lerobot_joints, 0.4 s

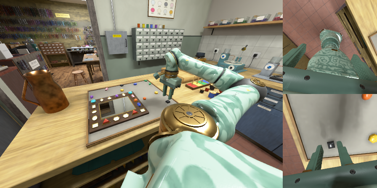R joints 94 133 -72 120 -128 131 -114, 127 -574 1128, 0 0 -100, 81 -59 0, 34. L joints 148 23 -92 87 -95 141 -162, 336 90 1392, 0 0 -100, 0 -100 0, 110. Torso joints 367. Base. Head -68 32. Camera 90 -83 1427, 33 -79 -52, -92 -38 0
{"right_j1.pos": 94.4, "right_j2.pos": 133.4, "right_j3.pos": -72.0, "right_j4.pos": 119.8, "right_j5.pos": -128.2, "right_j6.pos": 131.3, "right_j7.pos": -113.9, "right_grip.pos": 31, "left_j1.pos": 148.2, "left_j2.pos": 22.9, "left_j3.pos": -91.7, "left_j4.pos": 86.8, "left_j5.pos": -95.1, "left_j6.pos": 140.7, "left_j7.pos": -162.2, "left_grip.pos": 100, "t1.pos": 367.5, "forward.pos": 0.0, "left.pos": 0.0, "turn_left.pos": 0.0, "pan.pos": -67.5, "tilt.pos": 31.5}

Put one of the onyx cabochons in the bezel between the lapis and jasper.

{"right_j1.pos": 95.5, "right_j2.pos": 135.0, "right_j3.pos": -76.2, "right_j4.pos": 118.7, "right_j5.pos": -128.6, "right_j6.pos": 127.3, "right_j7.pos": -115.1, "right_grip.pos": 31, "left_j1.pos": 148.2, "left_j2.pos": 22.9, "left_j3.pos": -91.7, "left_j4.pos": 86.9, "left_j5.pos": -95.1, "left_j6.pos": 140.6, "left_j7.pos": -162.1, "left_grip.pos": 100, "t1.pos": 367.5, "forward.pos": 0.0, "left.pos": -0.1, "turn_left.pos": 0.0, "pan.pos": -67.4, "tilt.pos": 31.5}
